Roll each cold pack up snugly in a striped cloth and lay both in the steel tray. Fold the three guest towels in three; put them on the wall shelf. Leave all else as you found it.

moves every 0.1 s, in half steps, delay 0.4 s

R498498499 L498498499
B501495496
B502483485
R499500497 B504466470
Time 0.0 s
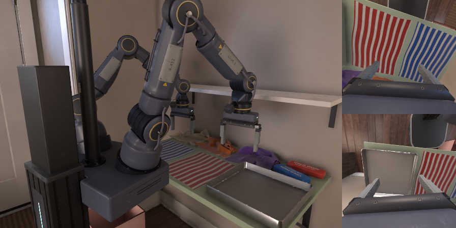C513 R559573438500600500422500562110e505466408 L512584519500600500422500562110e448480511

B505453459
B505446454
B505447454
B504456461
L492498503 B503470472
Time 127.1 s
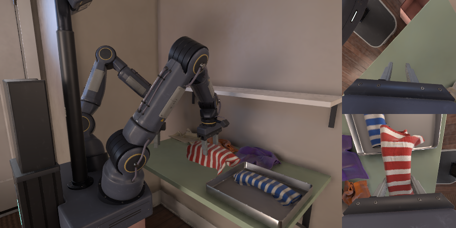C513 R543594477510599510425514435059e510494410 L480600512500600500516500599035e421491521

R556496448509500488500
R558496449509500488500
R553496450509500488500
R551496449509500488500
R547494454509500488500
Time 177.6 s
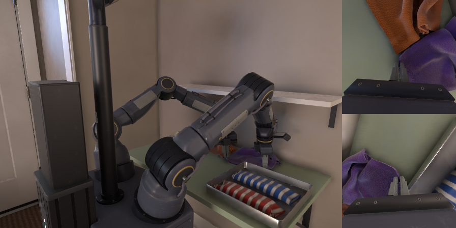C513 R606615484515598513477516404005e561520419 L569616517513598512599486504003e490527512

R482440485511492483500 L489440496514504486500
R484442485509494486500 L489440496513504488500
R483444487506494489500 L489442496510504491500
R482444487503494493500 L488440493507504494500
R482442487503494493500 L486438492507504494500
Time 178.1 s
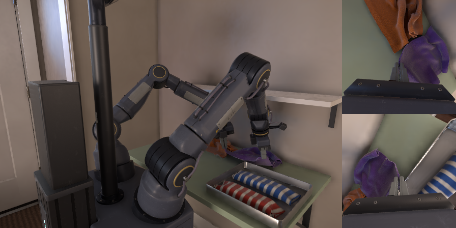C513 R602601480529593524487529405004e553505409 L566602515526594523596474498003e482513508

R483442487502496494500 L486438491507504494500
R483440487502496494500 L488438493508504495500
R483438489503496493500 L488438493508504497500
R483440489503496493500 L488438493506504496500
R485440490503496493500 L489438494507504494500
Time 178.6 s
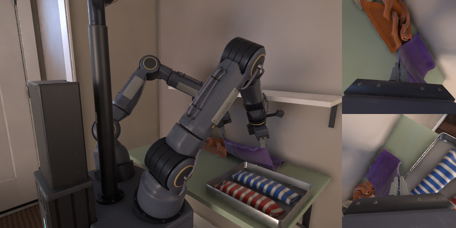C513 R598586477535589530494534406004e545496400 L564587514534589530594467492003e473503504

R488440493505496493500 L489438496507502494500
R488440493505496493500 L489436496507502494500
R489440494507498492500 L489436496507500492500
R489436494507500492500 L491436496507500492500
R489436494507500492500 L491438496507500492500
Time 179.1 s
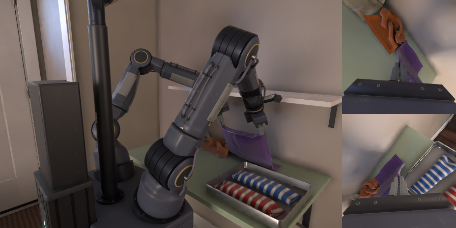C513 R594570474539586533499537407003e537491391 L561571512539586534592464486003e465496501

R491438496507500492500 L491438496507500492500
R491438496507500492500 L491436496507500492500
R491436496507500492500 L491436496507500492500
R491434496507500492500 L491436496507500492500
R490436498505500491500 L491436496507500492500
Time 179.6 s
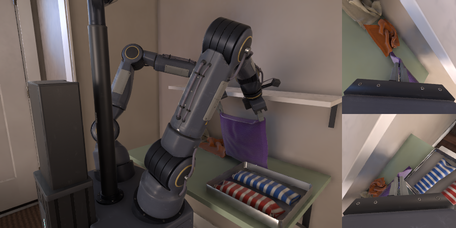C513 R592555472544581539503542409003e530488384 L559555511544581539590459484003e457491498

R492438499505500491500 L492436499505500491500
R494440500507500492500 L492442499505502491500
R494450498507500494500 L493452497505500493500
R496464499504500495500 L494464498504500495500
R498476499 L496476499503500497500
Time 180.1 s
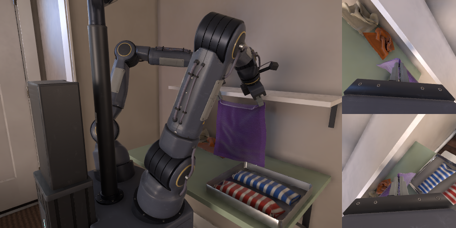C513 R590538472550575543506547412003e524486378 L557538511549575544587454481003e451488495

R497488501501500498500
hold
hold
hold
L498498499
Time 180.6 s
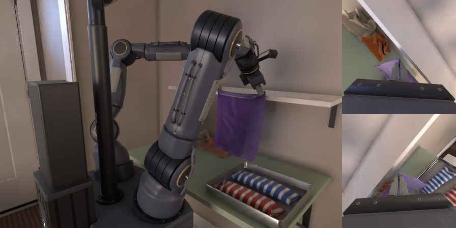C513 R589528472553572546508549413003e522486375 L556528510553571546585451479003e447487494

hold
hold
hold
hold
hold
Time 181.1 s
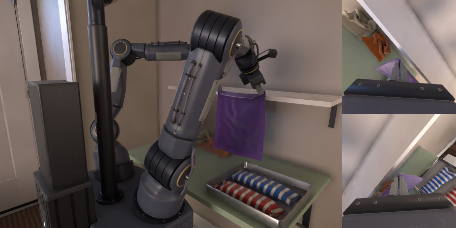C513 R589528472553571546508549413003e522486375 L556528511553571546585451480003e447487493

hold
hold
hold
hold
hold
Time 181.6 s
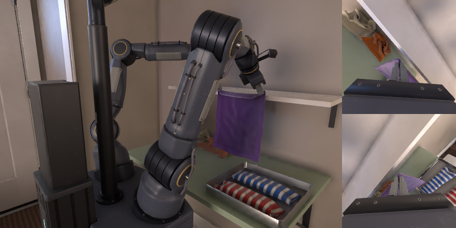C513 R589528472553571546508549413003e522486375 L556528510553571546585451480003e447487493

hold
hold
hold
hold
hold
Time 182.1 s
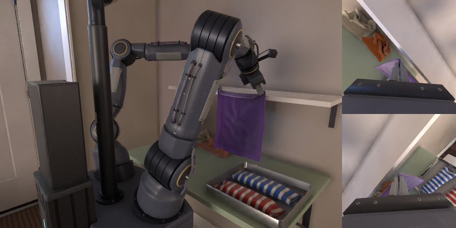C513 R589528472553571546508549413003e522486375 L556528510553571546585451480003e447487493

hold
hold
hold
hold
hold
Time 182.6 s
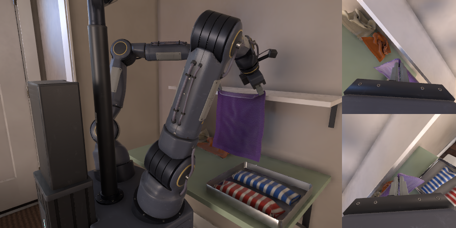C513 R589528472553571546508549413003e522486375 L556528510553571546585451480003e447487493

hold
hold
hold
hold
hold
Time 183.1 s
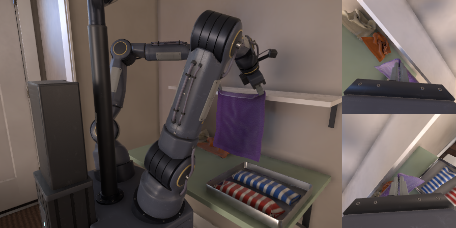C513 R589528472553571546508549413003e522486375 L556528510553571546585451480003e447487493

hold
hold
hold
hold
hold
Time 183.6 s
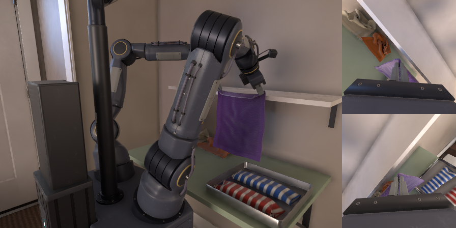C513 R589528472553571546508549413003e522486375 L556528510553571546585451480003e447487493

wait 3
R495498502 L494498504
R489500507 L490500509
R481502516 L480502518
R474502524 L474504524
R467504530 L467504530
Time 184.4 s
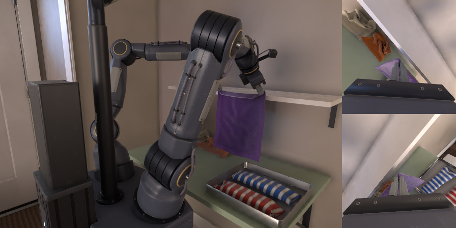C513 R589528472553571546508549413003e522486375 L556528511553571546585451480003e447487493

R464508533 L463508535
R464512533 L463510535
R465514532502500501500 L462514533498500499500
R465514532 L463514531
R465514532 L465514532
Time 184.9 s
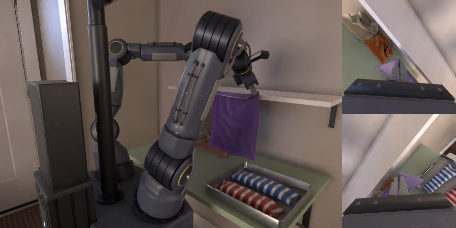C513 R584529478553571546508549413003e523486378 L550530517553571546585451479003e442486495

R465518532499500502500 L464518533499502502500
R463522531 L463520531
R463524531499500502500 L463524531497500501500
R461528530497498501500 L463528531
R465530525497498503500 L464530527499500502500
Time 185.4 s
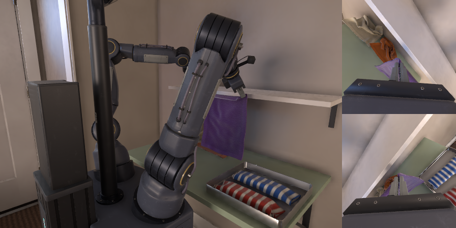C513 R575534486553571546508550414003e525486383 L541534526553572545585450480003e433486495

R470532518 L468534518499500504500
R475534503499500504500 L475536503497500503500
R478536490499500504500 L480536490497500503500
R475538480497500503500 L476536478497500503500
R471538474497500503500 L469536473498500506500
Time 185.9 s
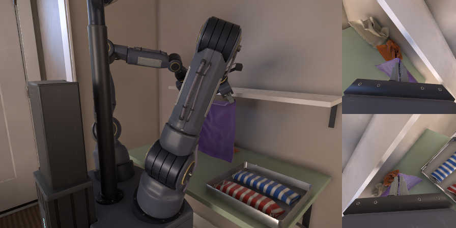C513 R566541494551574544507548413003e526486390 L532541534552573544585452480003e426486495

R468532471496500505500 L466532470496500505500
R464528469495500507500 L466530470495500507500
R463526469495500507500 L465526468493500506500
R463526467493500506500 L463524467493500506500
R465526468493500506500 L464526469495500507500
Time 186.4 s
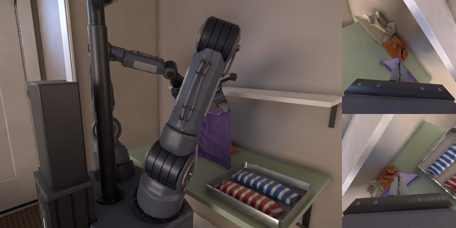C513 R559551491549576543506546411003e526486391 L525551530549577542587455482003e422485494

R466528470493500506500 L466528470495500507500
R468530473495500507500 L468530471495500507500
R468532471495500507500 L468532471493500506500
R468534471493500506500 L468534473495500507500
R469534473493500506500 L469534473495500507500
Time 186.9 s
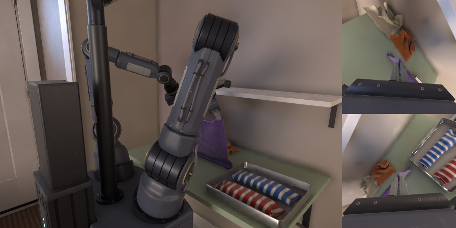C513 R550558483544581539503542409003e524485387 L516559523544581538590459484003e417485491

R472534477495500507500 L472532477496500505500
R477528481496500505500 L477528481496500505500
R484520485 L484522485
R488512491497500501500 L491512490
L494504493497500501500
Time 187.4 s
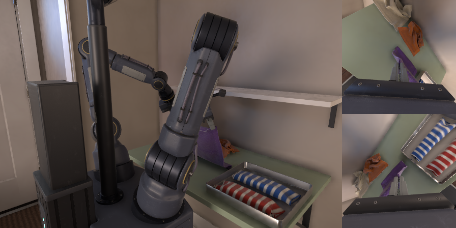C513 R542567476540585535501538407003e523485385 L508567516540585534592463486003e414485489

R497502497 L497500497
L498500499500500500500
hold
L498498499
hold
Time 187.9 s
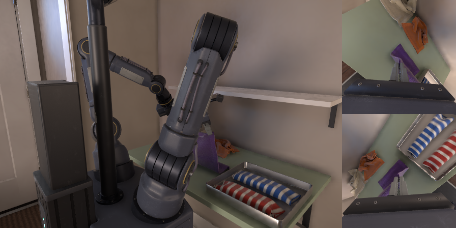C513 R539571474538586533500536407003e523485385 L506572513538587532592464486003e414485489

R500498500 L500498500
R502498501 L502498501 B499500500
R504498501 L504498501 B497500500
R505498504 L503498503 B496500500
R505498504 L505498504 B495500500
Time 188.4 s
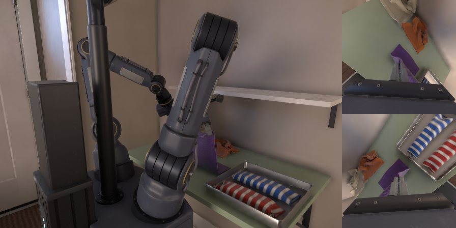C513 R539572474538586533500536407003e523485385 L506572513539586533592464486003e413485489

R508498507 L510500508 B493500500
R512500509 L512500509 B492500500
R512498509 L511498511 B491500500
R515498512 L513498511 B490500500
R517498513 L515500512 B489501500
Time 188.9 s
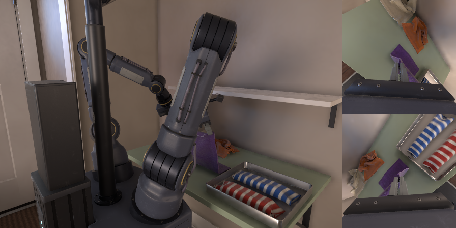C513 R539571474538586533500536407003e522485385 L506572513539586533592464486003e414485488

R517500513 L516498515 B488501499
R518498515 L517498517 B487500499
R519498518 L520500516 B486500500
R521498517 L521498517 B486500500
R521500519 L521498519 B485500500
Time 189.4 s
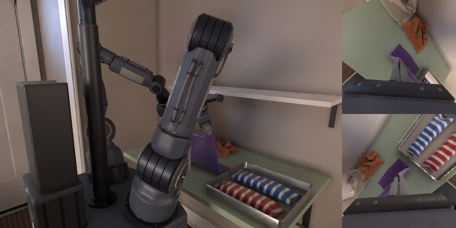C513 R539571474538586533500536407003e520485385 L506572513538586532592464486003e414485488

R523498519 L523498519 B484500500
R523498519 L523498517 B484500500
R525498520 L523498519 B483500500
R525500520 L524498522 B483500500
R525498520 L524498522 B483501500
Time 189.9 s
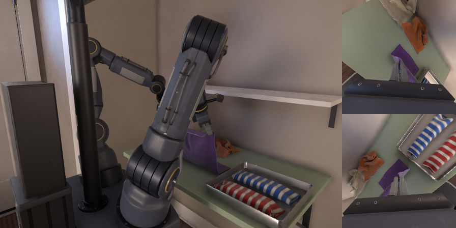C513 R539572474538587533500536407003e517486384 L506572513538586532592464486003e414486486

R524498522 L525498520 B483501499
R526500523 L526500523 B482500499
R526498521 L524498522 B482500500
R526498521 L525498520 B482500500
R526498523 L524498522 B483501500
